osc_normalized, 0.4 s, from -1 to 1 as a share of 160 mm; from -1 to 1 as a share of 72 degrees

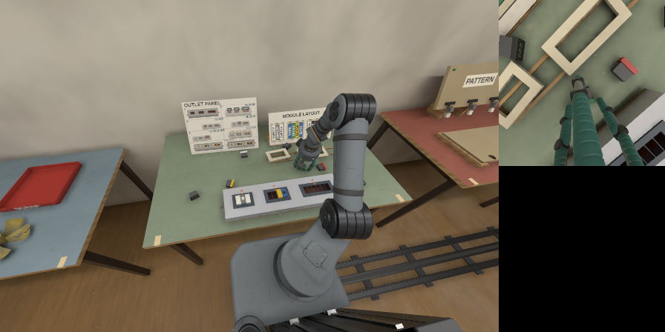R 551 -246 30, 22 -14 -97, -3 -99 13, 67. Base. Camera 15 156 762, 62 -11 -78, -17 -99 0

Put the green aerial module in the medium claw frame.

[0.000, 0.000, 0.000, 0.000, 0.000, 0.000, 0.20, 0.000, 0.000, 0.000]
